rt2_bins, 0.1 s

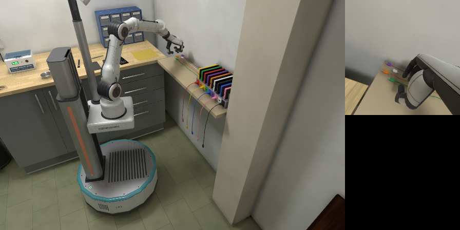R 573 487 968, 2 13 -99, 99 15 4, 14, tips 24 42 154, 24 92 156, 9 62 106, -14 57 93, -30 55 84. Base. Camera 241 -1279 1728, 13 78 -61, 98 -18 -1

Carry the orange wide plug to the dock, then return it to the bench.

0 132 143 121 129 129 133 230 128 128 128 128 128 128 128 128 128 128 128 128 128 128 128 128 128 128
